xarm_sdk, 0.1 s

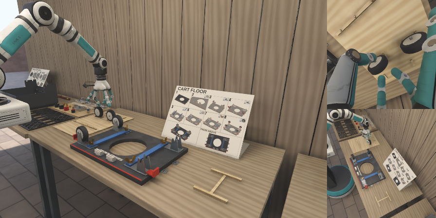R 643 69 129, -1 -1 -100, 100 0 -1, 43, tips 0 -29 147, 111 -36 130, 17 24 146, -17 24 146, -108 -35 133. Base. Camera -150 -1007 464, 77 57 -28, 60 -80 1
arm.set_servo_cartesian([643.0, 68.6, 128.7, -179.6, 0.7, 90.0])
arm.set_gripper_position(232)
arm.move_thumb(0.0, -29.5, 146.6)
arm.move_index(111.3, -36.2, 130.4)
arm.move_middle(17.4, 23.9, 146.3)
arm.move_ring(-17.3, 24.2, 146.5)
arm.move_little(-108.4, -35.5, 133.2)
base.move(0.0, 0.0, 0.0)

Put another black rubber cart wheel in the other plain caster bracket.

arm.set_servo_cartesian([661.4, 126.6, 127.9, -179.8, 0.4, 90.0])
arm.set_gripper_position(235)
arm.move_thumb(0.0, -29.3, 146.3)
arm.move_index(112.4, -36.5, 129.6)
arm.move_middle(17.5, 23.7, 146.2)
arm.move_ring(-16.7, 24.4, 146.5)
arm.move_little(-111.4, -36.6, 130.1)
base.move(0.1, -0.2, 0.0)
